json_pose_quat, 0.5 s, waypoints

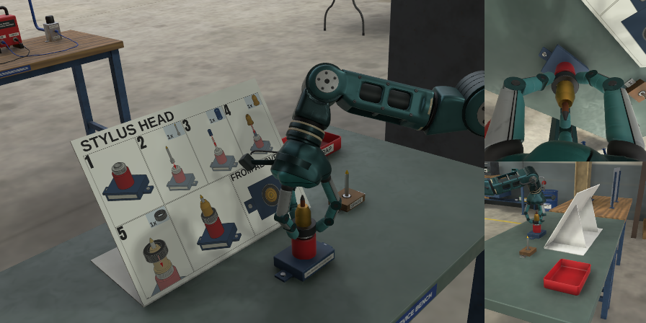R 475 402 944, 0 -1 -100, 9 -100 1, 39, tips 0 -28 151, 24 14 151, -25 14 151. Camera -39 997 1448, 67 -60 -43, -69 -71 -8
{"arm": {"position": [0.475, 0.402, 0.944], "rotation": [0.004, 0.999, 0.044, 0.000], "gripper": 0.039, "thumb": [0.000, -0.028, 0.151], "index": [0.024, 0.014, 0.151], "middle": [-0.025, 0.014, 0.151]}}

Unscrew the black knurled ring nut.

{"arm": {"position": [0.475, 0.403, 0.944], "rotation": [0.001, 0.955, 0.297, -0.001], "gripper": 0.049, "thumb": [0.000, -0.032, 0.153], "index": [0.029, 0.017, 0.152], "middle": [-0.029, 0.017, 0.152]}}
